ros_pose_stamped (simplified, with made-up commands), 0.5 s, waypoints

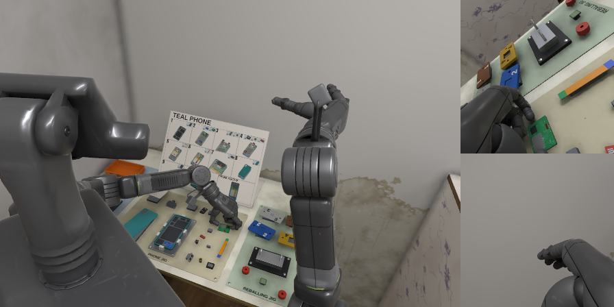R 459 31 591, 38 92 0, 92 -38 10, 96, tips 15 -12 123, 21 106 124, 4 106 125, -13 107 122, -28 104 102. L 497 281 0, 1 -2 -100, -51 86 -2, 25, tips 16 -19 106, 16 -74 108, 6 -43 74, -10 -40 66, -21 -39 59. Base. Camera -33 -291 814, 57 62 -54, 75 -66 5
right_pose: {position: {x: 0.4592, y: 0.0308, z: 0.5905}, orientation: {x: -0.568, y: -0.423, z: -0.606, w: 0.362}}
right_gripper: {position: 0.0960}
right_thumb: {thumb_x: 0.0149, thumb_y: -0.0121, thumb_z: 0.1231}
right_index: {index_x: 0.0211, index_y: 0.1057, index_z: 0.1242}
right_middle: {middle_x: 0.0039, middle_y: 0.1063, middle_z: 0.1253}
right_ring: {ring_x: -0.0125, ring_y: 0.1067, ring_z: 0.1216}
right_little: {little_x: -0.0281, little_y: 0.1044, little_z: 0.1022}
left_pose: {position: {x: 0.4975, y: 0.2807, z: 0.0001}, orientation: {x: -0.265, y: 0.964, z: -0.011, w: 0.001}}
left_gripper: {position: 0.0250}
left_thumb: {thumb_x: 0.0163, thumb_y: -0.0189, thumb_z: 0.1063}
left_index: {index_x: 0.0164, index_y: -0.0745, index_z: 0.1079}
left_middle: {middle_x: 0.0064, middle_y: -0.0433, middle_z: 0.0738}
left_ring: {ring_x: -0.0100, ring_y: -0.0404, ring_z: 0.0662}
left_little: {little_x: -0.0214, little_y: -0.0394, little_z: 0.0592}
base: {forward: 0.0000, left: 0.0000, turn_left: 0.000}

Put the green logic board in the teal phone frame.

right_pose: {position: {x: 0.4592, y: 0.0307, z: 0.5905}, orientation: {x: -0.568, y: -0.424, z: -0.606, w: 0.362}}
right_thumb: {thumb_x: 0.0149, thumb_y: -0.0120, thumb_z: 0.1231}
right_index: {index_x: 0.0211, index_y: 0.1056, index_z: 0.1242}
right_ring: {ring_x: -0.0126, ring_y: 0.1067, ring_z: 0.1216}
left_pose: {position: {x: 0.4977, y: 0.2809, z: -0.0043}, orientation: {x: -0.266, y: 0.964, z: -0.011, w: 0.001}}
left_gripper: {position: 0.0193}
left_thumb: {thumb_x: 0.0173, thumb_y: -0.0239, thumb_z: 0.1063}
left_index: {index_x: 0.0174, index_y: -0.0694, index_z: 0.1078}
left_middle: {middle_x: 0.0065, middle_y: -0.0433, middle_z: 0.0739}
left_ring: {ring_x: -0.0101, ring_y: -0.0404, ring_z: 0.0663}
left_little: {little_x: -0.0215, little_y: -0.0392, little_z: 0.0592}
base: {forward: 0.0000, left: 0.0001, turn_left: 0.000}
